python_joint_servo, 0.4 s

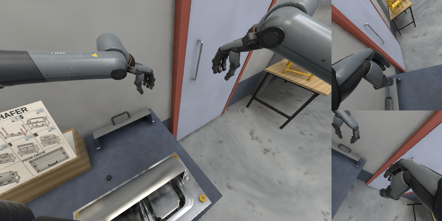R joints 68 71 -42 114 82 -75 29, 591 -149 527, 0 1 -100, 87 50 1, 36, tips 17 20 123, 26 73 124, 6 73 124, -15 73 121. L joints 93 81 -89 120 82 -47 35, 594 154 430, 0 1 -100, -87 50 0, 34, tips 17 -22 123, 26 -72 125, 6 -72 125, -15 -72 121. Torso joints 799. Base. Camera 132 9 775, 69 8 -71, 12 -99 0
right.servo_j([1.189, 1.237, -0.730, 1.996, 1.436, -1.312, 0.515])
right.gripper.move(0.036)
right.move_thumb(0.017, 0.020, 0.123)
right.move_index(0.026, 0.073, 0.124)
right.move_middle(0.006, 0.073, 0.124)
right.move_ring(-0.015, 0.073, 0.121)
left.servo_j([1.626, 1.410, -1.549, 2.086, 1.425, -0.815, 0.616])
left.gripper.move(0.034)
left.move_thumb(0.017, -0.022, 0.123)
left.move_index(0.026, -0.072, 0.125)
left.move_middle(0.006, -0.072, 0.125)
left.move_ring(-0.015, -0.072, 0.121)
torso.move(0.799)
base.move(0.000, 0.000, 0.000)

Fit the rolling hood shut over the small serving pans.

right.servo_j([1.191, 1.234, -0.731, 1.994, 1.434, -1.313, 0.516])
right.move_thumb(0.016, 0.020, 0.123)
right.move_ring(-0.015, 0.072, 0.121)
left.servo_j([1.584, 1.429, -1.575, 2.102, 1.287, -0.790, 0.738])
base.move(0.000, 0.000, -0.001)
